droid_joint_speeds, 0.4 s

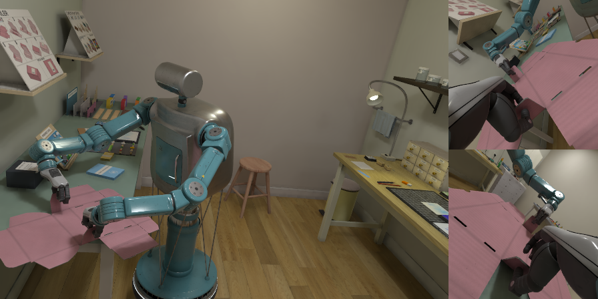R joints 73 4 -36 44 79 -82 -72, 615 -18 838, -1 20 -98, -5 98 20, 22, tips 16 19 107, 17 67 107, 6 44 74. L joints 72 31 -45 54 101 -84 -78, 606 210 839, 1 -21 -98, -5 98 -21, 0, tips 18 -35 106, 20 -49 106, 6 -47 67. Torso joints 219. Base. Camera 1068 1160 1570, -70 -63 -34, -70 69 16

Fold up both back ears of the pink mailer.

[0.00, 0.00, 0.00, 0.00, 0.00, 0.00, 0.00, 0.81, 0.000, 0.000, 0.000, 0.002, -0.017, 0.000, 0.000, 0.000, 0.000, 0.00, 0.00, 0.00, 0.00, 0.00, 0.00, 0.00, 1.00, 0.000, 0.000, 0.000, 0.000, 0.000, 0.000, 0.000, 0.000, 0.000, 0.000, 0.000, 0.000, 0.000]
